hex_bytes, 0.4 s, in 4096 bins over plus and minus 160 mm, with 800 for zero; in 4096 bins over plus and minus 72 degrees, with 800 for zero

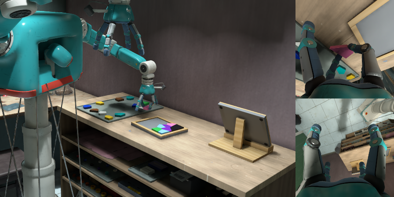R -77 172 1080, 0 100 0, 36 0 93, 126, tips 0 -73 123, 72 0 123, 0 72 123, -72 0 123. L 24 609 1914, 2 100 0, 77 -2 -64, 25, tips 0 20 123, 83 0 118, 0 -18 123, -83 0 118. Base. Camera 676, 1 28 96, 100 -5 0

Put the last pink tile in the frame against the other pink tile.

8008008008008008000008008008008008008008008008008008008007E6A817FB7EF803BABEB0800800800800800800800800800800800800800800800
